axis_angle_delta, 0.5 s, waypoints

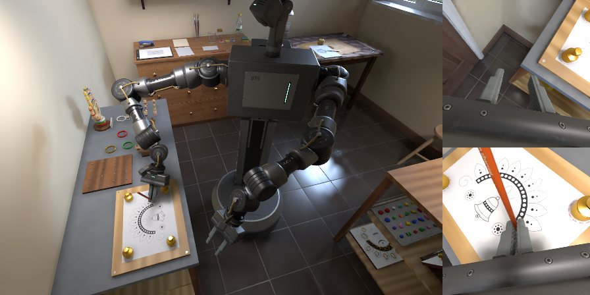R 494 -459 38, 64 -9 -76, -14 -99 0, 5. L 682 -159 100, 42 -42 -80, -71 -70 0, 42. Base. Camera 989 -110 883, -71 -7 -70, -12 99 1

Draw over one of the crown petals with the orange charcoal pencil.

right position: 1.6 -0.4 0.2; rotation: 0.79 0.20 -0.58 0.7; gripper: 0.0
left position: 0.0 0.0 0.0; rotation: -0.33 -0.51 -0.80 0.7
base: 0.0 0.0 0.0
